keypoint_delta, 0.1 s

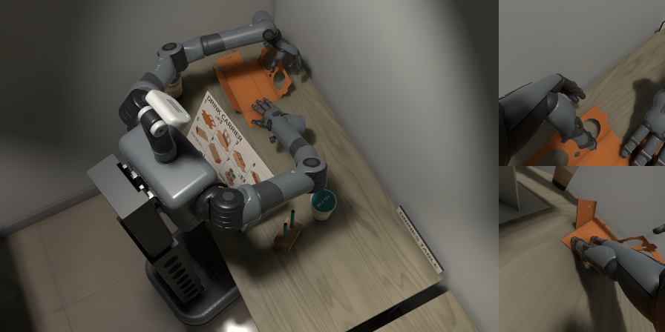R 6 1818 1033, -9 99 9, -53 -13 84, 48, tips 71 87 86, 34 146 93, 6 156 97, -22 148 93. L 75 1671 1198, -8 92 -38, -98 -14 -12, 79, tips 11 9 122, 27 -84 126, 6 -89 128, -14 -66 121. Base. Camera 1792, -4 90 43, 100 4 0

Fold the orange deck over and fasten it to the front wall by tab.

R499515502513498490507503497t503494504i500500500m500496505r500500500 L501502502483497497517502502t498517493i501491498m500486499r500500500 B500500500
